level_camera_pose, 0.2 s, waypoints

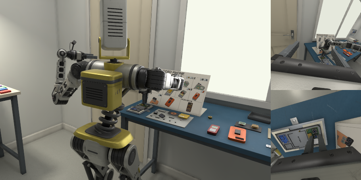R 88 457 1384, 0 100 1, 56 0 83, 16. L -289 139 1388, 91 7 41, 41 1 -91, 110. Base. Camera 500, 1 26 97, 100 -4 0
R522614596500600501556500583016 L428535597591507541541501409110 B500500500

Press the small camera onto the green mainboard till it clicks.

R522614596500600500556500583016
